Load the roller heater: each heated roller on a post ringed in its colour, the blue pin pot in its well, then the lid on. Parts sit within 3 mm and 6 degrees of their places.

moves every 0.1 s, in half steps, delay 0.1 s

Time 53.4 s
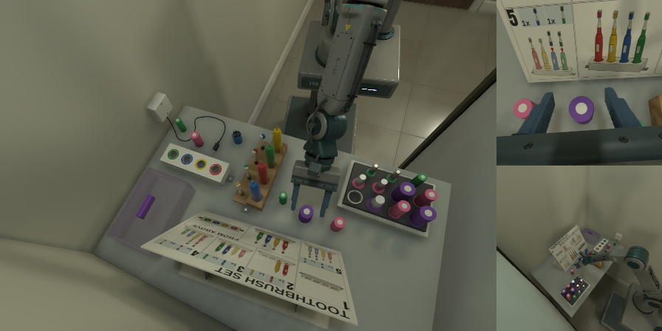C564 R519668296481572433404500528064e553564393

hold
hold
hold
hold
R502510501
R502522501
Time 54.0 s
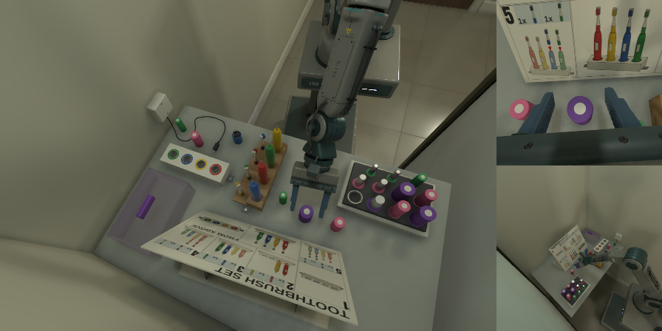C564 R518669296481572433404500528064e554565392

R502540501e511520472
R500550500e513526466
R500546500
R500532500
R499514502
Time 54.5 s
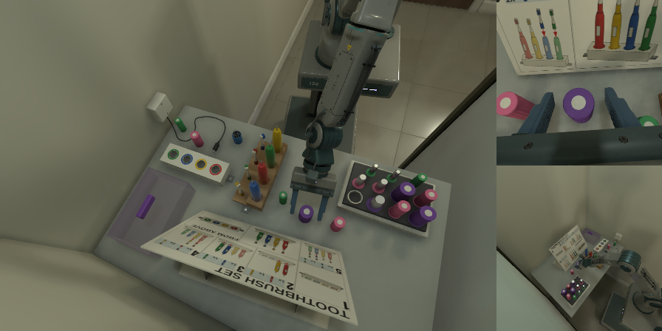C564 R519679296481572433404500528064e557570385

R499506502
hold
hold
R500500500500500500463
hold
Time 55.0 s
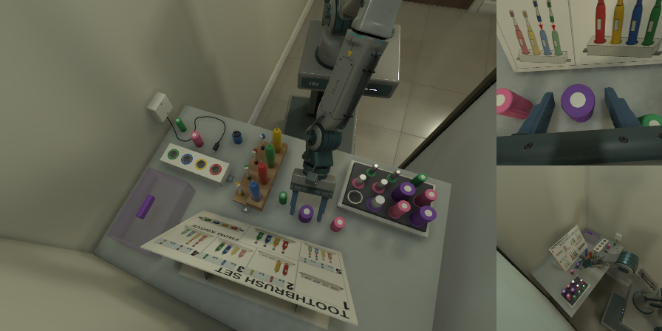C564 R519681296481572433404500528064e558572384

hold
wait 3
R500498500
R500484500
R504466501500498500500
R521442503500490500500
